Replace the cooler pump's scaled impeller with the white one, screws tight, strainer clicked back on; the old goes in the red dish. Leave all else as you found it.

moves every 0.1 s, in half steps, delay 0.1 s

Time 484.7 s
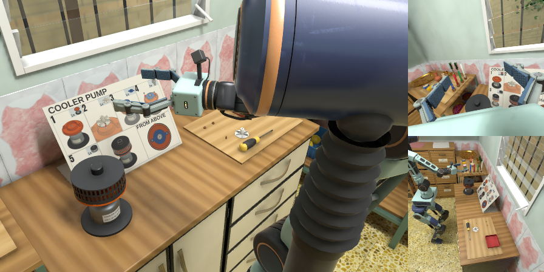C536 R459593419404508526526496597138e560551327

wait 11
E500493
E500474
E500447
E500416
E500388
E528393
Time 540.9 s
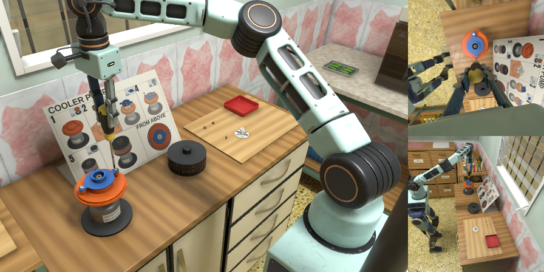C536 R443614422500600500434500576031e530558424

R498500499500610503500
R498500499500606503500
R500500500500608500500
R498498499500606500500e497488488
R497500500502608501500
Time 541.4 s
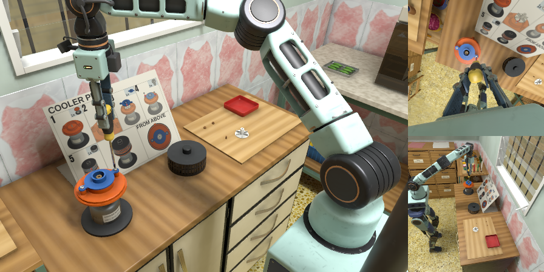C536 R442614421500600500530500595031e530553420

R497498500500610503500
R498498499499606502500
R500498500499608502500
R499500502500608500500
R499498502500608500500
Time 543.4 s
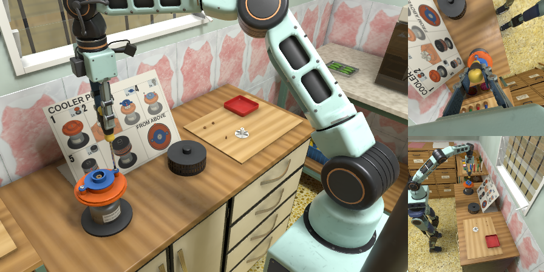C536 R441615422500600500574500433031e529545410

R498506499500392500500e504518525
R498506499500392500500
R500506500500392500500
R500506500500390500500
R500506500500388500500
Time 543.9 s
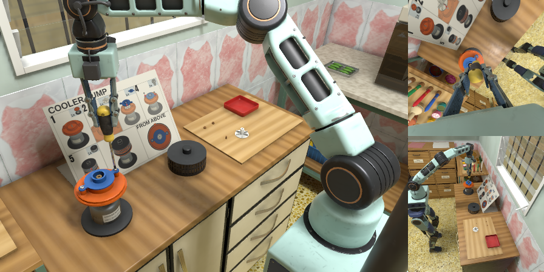C536 R442615421500600500596500527031e529549416

R500506500500390500500
R500508500500390500500
R500508500500390500500
R502508501500388500500
R500508503500390500500e504524525
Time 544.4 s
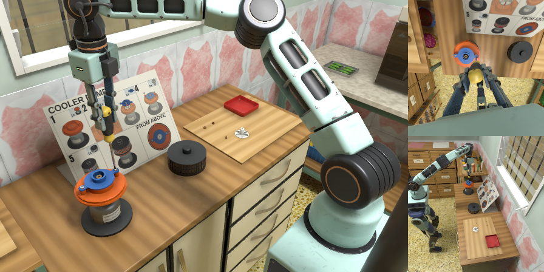C536 R442615421500600500527499596031e530553420

R500508503498390499500
R499508504498390499500
R500508503498390499500
R500508503499390502500
R499508504498390499500
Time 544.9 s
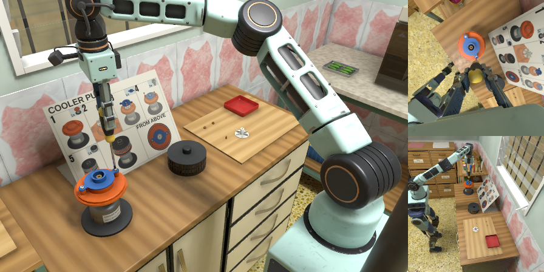C536 R443615422500600501432500573031e530558425

R498508503498390499500
R498508503498390499500
R498508503498392499500
R498508503498392499500
R498506503498392499500e498526516
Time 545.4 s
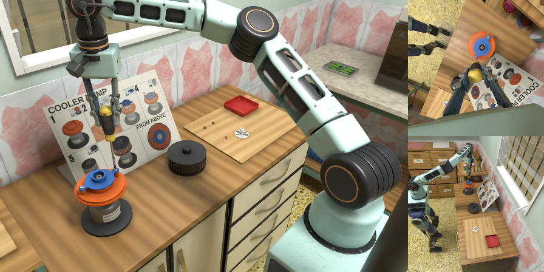C536 R443615422501600501402501480031e528563427

R498506503498400499500
R498506503497436500500
hold
hold
R498506499500498500500
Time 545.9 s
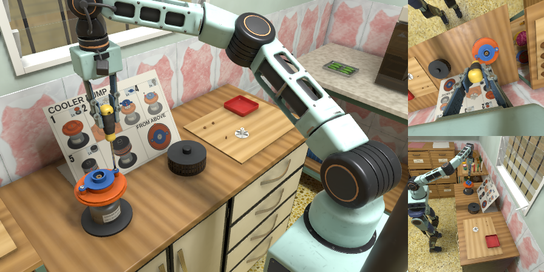C536 R442615423500600500422500437031e528566429

hold
hold
R500498500
R500492500499508502500
R501490498499546502500
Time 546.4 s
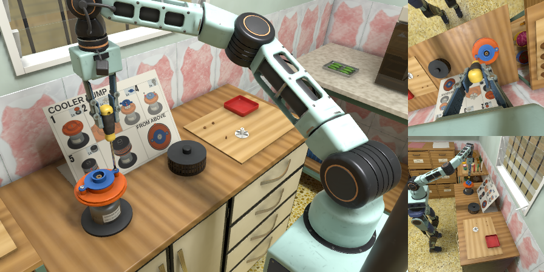C536 R442614423500600500421500438031e528566428

R502494497500586500500
R501498498502604501500
R500500497502608501500
R501500498499608502500
R501500498499608502500
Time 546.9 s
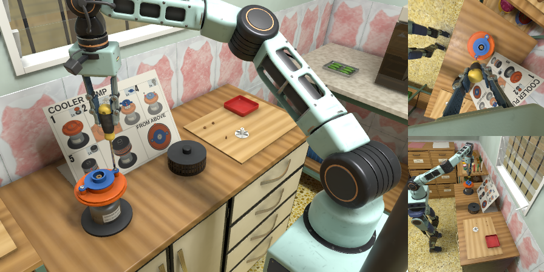C536 R443614422500600500403500525031e529561426

R501498498499608502500e503486492
R500498497500608503500
R500500497500608500500
R500498497500606500500
R497498498499606502500
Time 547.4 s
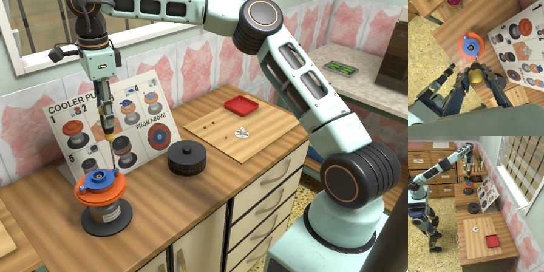C536 R443614422500600500471500596031e530556423

R497498498500608503500
R497500500502610501500
R497500500500606500500
R497500500499608502500
R499498502499608502500
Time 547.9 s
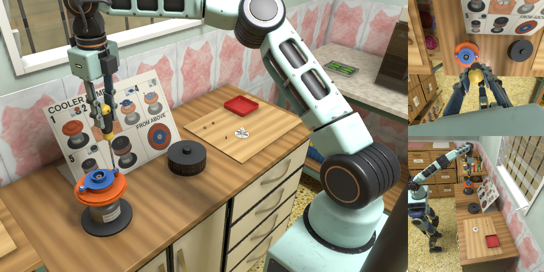C536 R442614421500600500565500576031e530551418

R499498502502610501500
R499500502500608500500e498490486
R499500502500608500500
R499498504499610502500
R500498503500608503500
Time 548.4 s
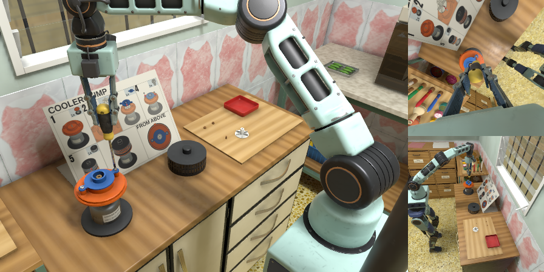C536 R441614422500600500599500483031e529547414

R502498501502606501500
R500500503500606500500
R500498503499600502500
R502500501499564502500
R502498501500524500500
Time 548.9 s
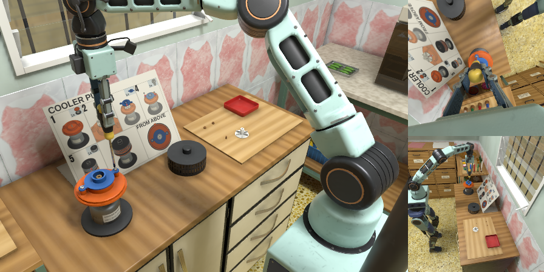C536 R442614422500600500550500414031e529544409

R500500500
hold
R500500500500500500500
hold
R500504500
R501512498
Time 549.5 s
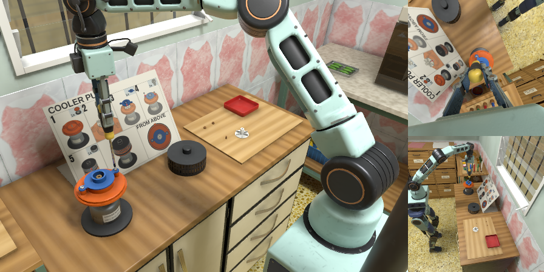C536 R442614422500600500549500413031e529544409

R501514498500476500500
R501508498500434500500
R498506499501404498500
R498506499500394497500
R498506499500394497500
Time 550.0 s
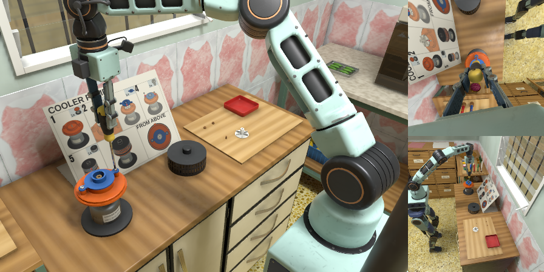C536 R441615422500600500590500457031e529546412

R501506498500390500500e505518528
R501508498500390500500
R500508500498394499500
R500508500498394499500
R501508498498392499500
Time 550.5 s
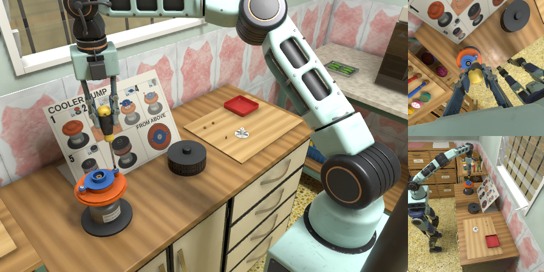C536 R442615421500600500585500553031e529550417

R501508498500390500500
R502508501498392499500
R502508501498390499500
R502508501498392499500
R502508501498390499500
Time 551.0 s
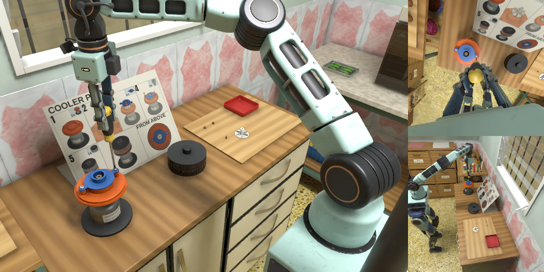C536 R443615421500600501500499600031e530554422

R502508501498392499500
R502508501498392499500
R499508502498390499500e498528520
R499508502498392499500e495530521
R499508502498392499500
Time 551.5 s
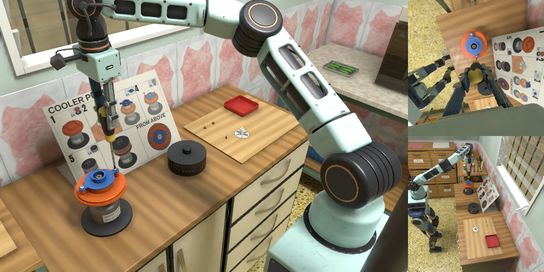C536 R443615422500600501416500554031e529560426

R500508503498390499500
R498508503498390499500
R498508503498392499500
R496508502498394499500
R496504502498392499500
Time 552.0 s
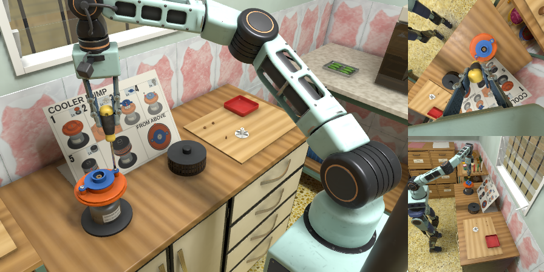C536 R443615422500600501410500457031e528564428

R497498500498392499500
R497490500498392499500
R498482499498394499500e488514499
R498482499500416500500e488512499
R499492502501458498500e494504498
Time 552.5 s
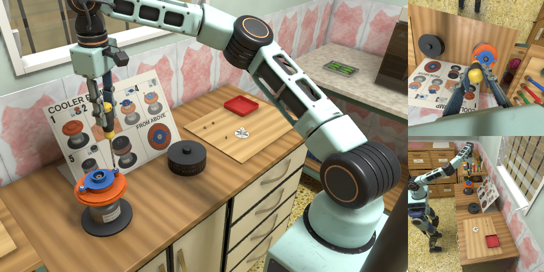C536 R442612423500600500481500402031e526568429

R500498500
R500500497500500500500
hold
hold
R500486500500510500500
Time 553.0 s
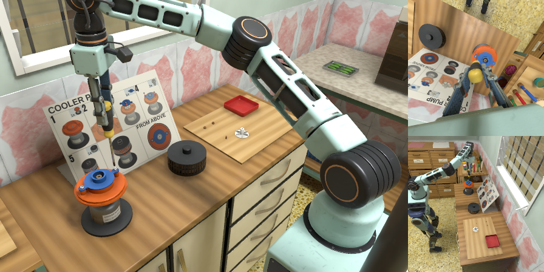C536 R442612423500600500486500401031e526568429

R498476499500522500500
R495482494500544500500
R491496491502566501500e498476482
R489500492502582501500e502472480
R490498490499594502500
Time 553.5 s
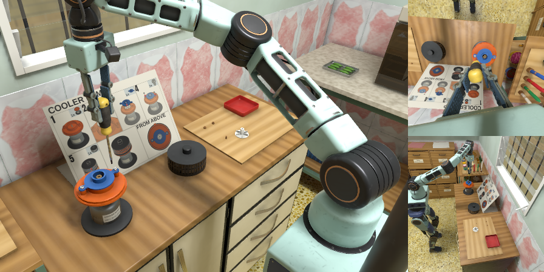C536 R440609421500600501442501419031e525563424

R490500490499600502500
R490502490500598503500
R488500489500598503500
R489500487499600502500
R488500489499602502500
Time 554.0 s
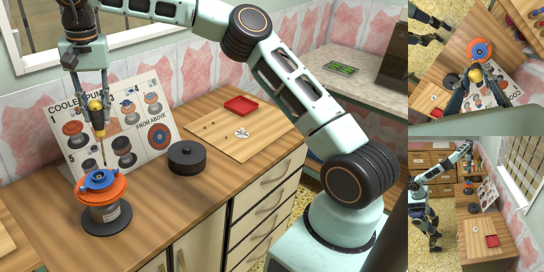C536 R437609418500600500400500499031e523559420

R488500489499600502500
R488500489500600500500
R488500489500600500500
R488500489500598503500
R490500490500600503500
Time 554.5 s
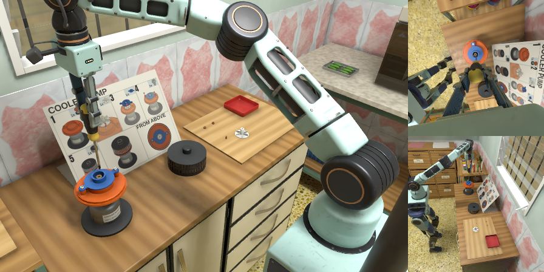C536 R434609415500600500441500581031e521557415

R491500489499600502500
R488502489500598500500
R488500489500598500500
R489500487500600503500
R491500489500598503500
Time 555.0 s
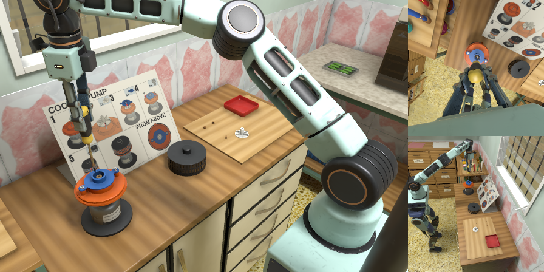C536 R431610412500600500530500595031e518554410

R490500490500600500500e487504488
R488500489499602502500e483506490
R488502489499598502500
R488500489499600502500
R489500487500600500500
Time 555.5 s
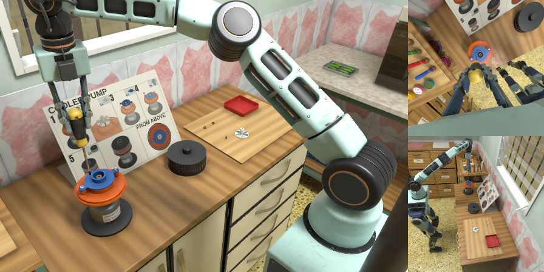C536 R428610409500600500595500532031e515555406

R489500487500600500500
R488500489499600502500
R488500489500598503500
R490500490500598500500
R491500489500586500500
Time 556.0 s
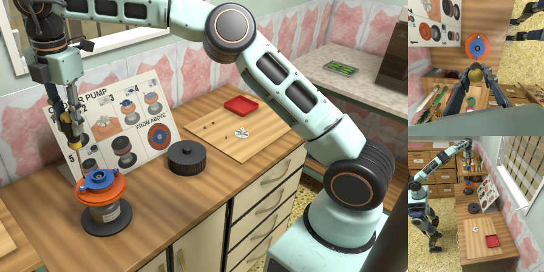C536 R425610406500600500582500443031e512554401

R491504491499572502500
R495514497499548502500
R498522499500526500500
R498516499
R498504499500502500500
